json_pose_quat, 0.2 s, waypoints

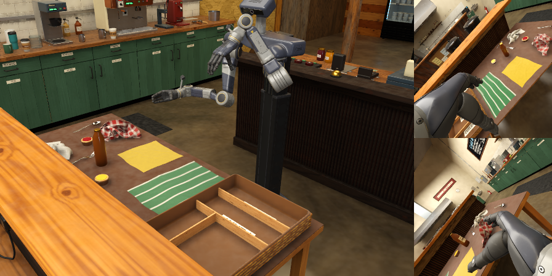R 521 -299 167, 64 77 0, 77 -64 0, 96, tips 15 -12 123, 21 106 124, 4 106 125, -13 107 122, -28 104 102. L 448 287 484, 0 0 -100, -100 0 0, 96, tips 15 12 123, 21 -106 124, 4 -106 125, -13 -107 122, -28 -104 102. Base. Camera 1299 1749 964, -42 -79 -44, -88 47 0
{"right": {"position": [0.521, -0.299, 0.167], "rotation": [0.298, -0.642, -0.299, -0.640], "gripper": 0.096, "thumb": [0.015, -0.012, 0.123], "index": [0.021, 0.106, 0.124], "middle": [0.004, 0.106, 0.125], "ring": [-0.013, 0.107, 0.122], "little": [-0.028, 0.104, 0.102]}, "left": {"position": [0.448, 0.287, 0.484], "rotation": [0.001, 0.707, -0.707, 0.000], "gripper": 0.096, "thumb": [0.015, 0.012, 0.123], "index": [0.021, -0.106, 0.124], "middle": [0.004, -0.106, 0.125], "ring": [-0.013, -0.107, 0.122], "little": [-0.028, -0.104, 0.102]}, "base": [0.000, 0.000, 0.000]}

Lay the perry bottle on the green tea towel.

{"right": {"position": [0.523, -0.299, 0.167]}, "left": {"position": [0.450, 0.287, 0.483]}, "base": [0.039, 0.002, 0.033]}
